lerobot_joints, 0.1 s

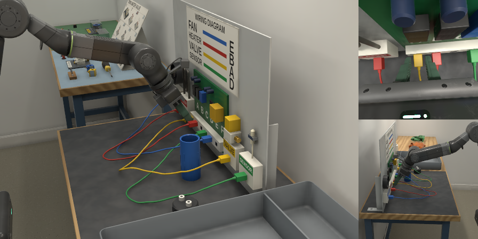R joints -2 36 70 -1 43 3, 724 -47 941, 52 0 -86, 0 -100 0, 29. Torso joints 320. Base. Camera 335 -1255 1470, 27 88 -39, 95 -31 -5
{"j1.pos": -1.8, "j2.pos": 36.0, "j3.pos": 69.8, "j4.pos": -1.3, "j5.pos": 43.2, "j6.pos": 2.8, "grip.pos": 26, "t1.pos": 319.7, "forward.pos": 0.0, "left.pos": 0.0, "turn_left.pos": 0.0}

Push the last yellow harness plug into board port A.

{"j1.pos": -1.8, "j2.pos": 33.8, "j3.pos": 70.3, "j4.pos": -1.3, "j5.pos": 44.8, "j6.pos": 2.8, "grip.pos": 26, "t1.pos": 319.8, "forward.pos": 0.0, "left.pos": 0.0, "turn_left.pos": 0.0}
